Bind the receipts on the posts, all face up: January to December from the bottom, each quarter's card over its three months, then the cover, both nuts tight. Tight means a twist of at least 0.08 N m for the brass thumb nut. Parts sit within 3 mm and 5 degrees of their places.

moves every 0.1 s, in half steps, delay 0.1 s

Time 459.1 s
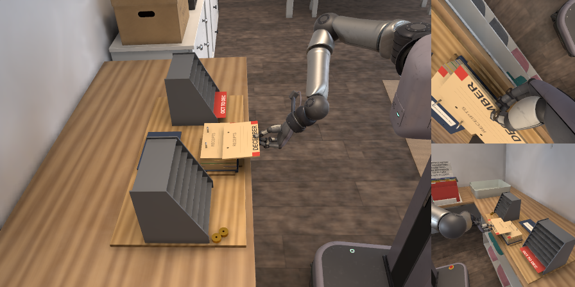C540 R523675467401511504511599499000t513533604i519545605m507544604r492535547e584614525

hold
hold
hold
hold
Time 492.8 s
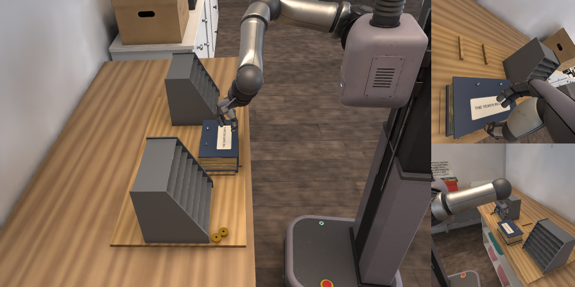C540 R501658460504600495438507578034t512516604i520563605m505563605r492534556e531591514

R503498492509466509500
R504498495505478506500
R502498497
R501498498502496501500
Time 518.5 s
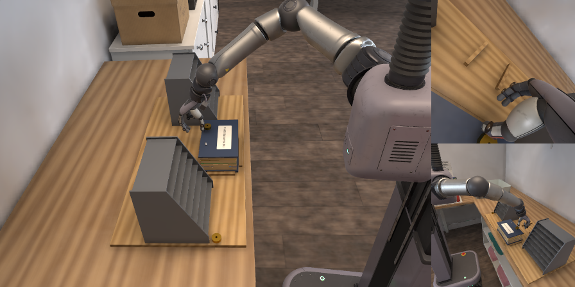C540 R473677485522597494406523524039t516513605i520565605m506566605r491534555e550592495

R507500515
R509500514t495496500
R511498513
R515498511t497494500
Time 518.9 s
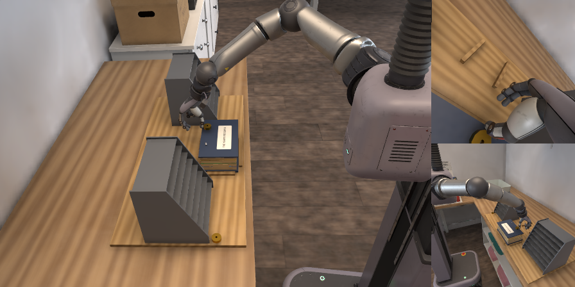C540 R473678488522597494406523524037t512516604i520565605m506566605r491534555e550592496

R516498509
R518498506t499493501
R518498503t500493501
R518498498t501494501
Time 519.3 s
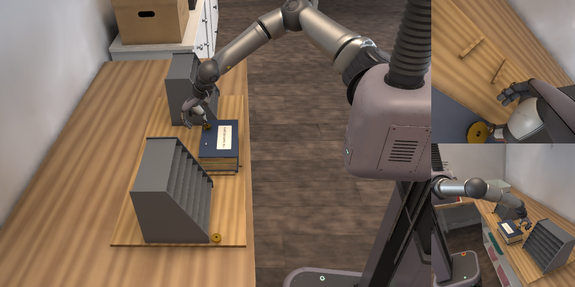C540 R475677490522597494406523524038t509514604i520565605m506566605r491534555e552592497

R518500496t503495500
R517500493t504496500
R516498492
R515498489t505498500
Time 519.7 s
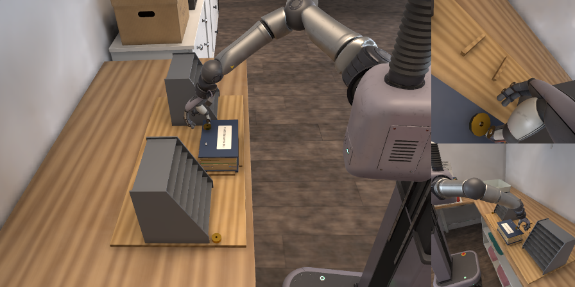C540 R478678490522597494406523524042t509511604i520565605m506566605r491534555e554592498

R513498485t505499501
R510498483t505500501
R508496481t505501501
R506496482t505502500
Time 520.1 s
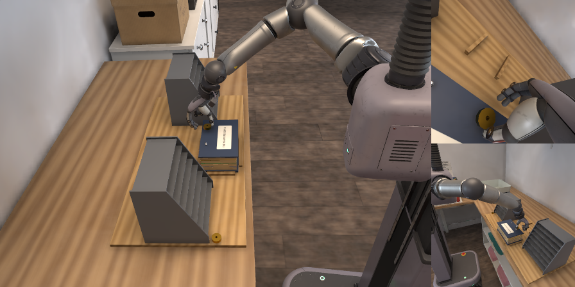C540 R480678489522597494406523524044t511509605i520565605m506566605r491534555e556592499

R503496482t505503500
R498498482t504504500
R494498481t504505500
R493498483
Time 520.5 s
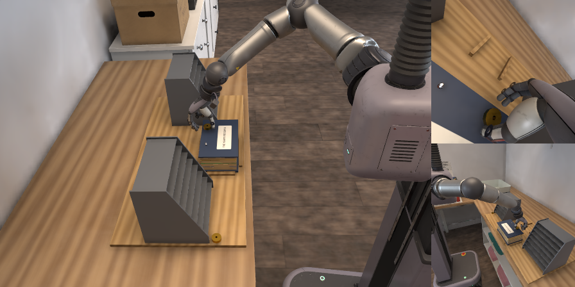C540 R481678486522597494406523524044t513509605i520565605m506566605r491534555e556591499

R492498484t502506499
R489498487t501506499
R487498491t500506499
R486498492t499505499
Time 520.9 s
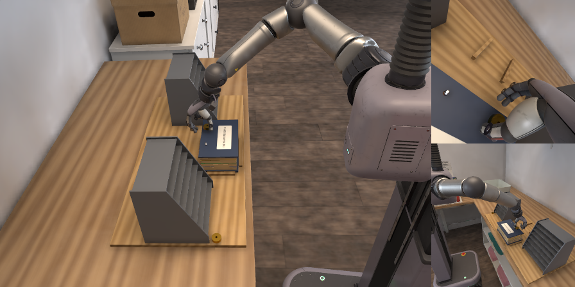C540 R480678484522597494406523524041t516511605i520565605m506566605r491534555e554591498

R483498493
R485500497t497505500
R486500499t496503500
R486498502
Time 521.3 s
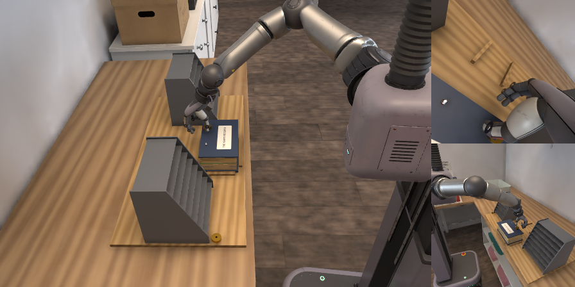C540 R477678483522597494406523524038t516515604i520565605m506566605r491534555e552591497

R485498504t496502500
R485498507
R490500510t496500500
R493498513t496499500
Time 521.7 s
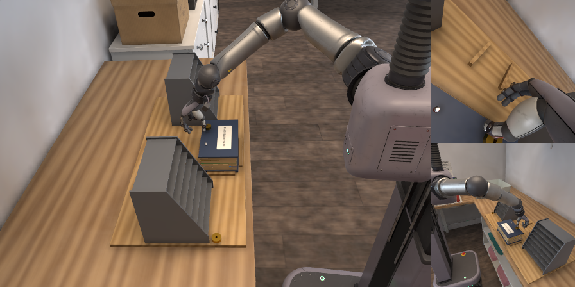C540 R475677483522597494406523524037t514516604i520565605m506566605r491534555e550591496

R496498512t496498500
R497498515
R499498514t495497500
R503498517t494497500
